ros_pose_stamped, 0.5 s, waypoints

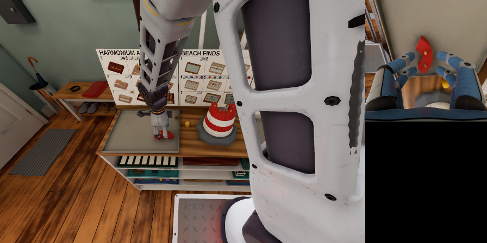R 658 294 65, 8 0 -100, 100 5 8, 43, tips 18 -29 147, 18 30 146, -18 29 146, -18 -29 147. Base. Camera 292 191 552, 66 1 -76, 2 -100 0
pose: {position: {x: 0.6581, y: 0.2938, z: 0.0652}, orientation: {x: 0.690, y: 0.722, z: 0.028, w: 0.029}}
gripper: {position: 0.0432}
thumb: {thumb_x: 0.0180, thumb_y: -0.0295, thumb_z: 0.1469}
index: {index_x: 0.0184, index_y: 0.0297, index_z: 0.1463}
middle: {middle_x: -0.0184, middle_y: 0.0294, middle_z: 0.1462}
ring: {ring_x: -0.0184, ring_y: -0.0293, ring_z: 0.1467}
base: {forward: 0.0000, left: 0.0000, turn_left: 0.000}

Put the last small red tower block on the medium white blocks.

pose: {position: {x: 0.6581, y: 0.2938, z: 0.0312}, orientation: {x: 0.690, y: 0.722, z: 0.028, w: 0.029}}
gripper: {position: 0.0337}
thumb: {thumb_x: 0.0180, thumb_y: -0.0235, thumb_z: 0.1469}
index: {index_x: 0.0184, index_y: 0.0253, index_z: 0.1469}
middle: {middle_x: -0.0184, middle_y: 0.0254, middle_z: 0.1472}
ring: {ring_x: -0.0184, ring_y: -0.0242, ring_z: 0.1467}
base: {forward: 0.0000, left: -0.0005, turn_left: 0.000}
